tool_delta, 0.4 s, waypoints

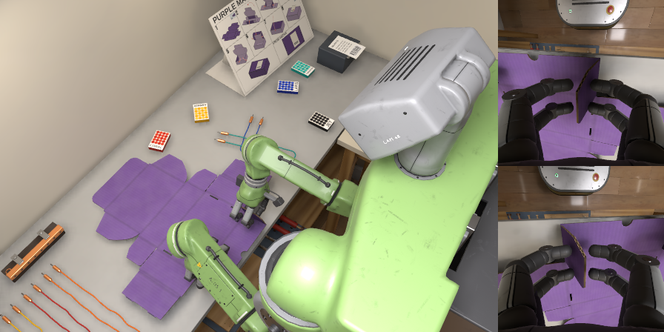R -6 1199 680, -12 98 -17, -54 -21 -81, 20, tips 18 -19 131, 18 18 130, -18 18 130, -18 -18 131. L -107 1200 530, 12 98 17, -55 20 -81, 21, tips 18 19 131, 18 -18 130, -18 -18 130, -18 18 131. Base. Camera 2043, 0 81 58, 100 0 0

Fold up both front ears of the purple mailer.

R500519526500500500501t500501499i500500499m500500499r500500501 L500481525500500500499t500500500i500500499m500501500r500499499 B500500500
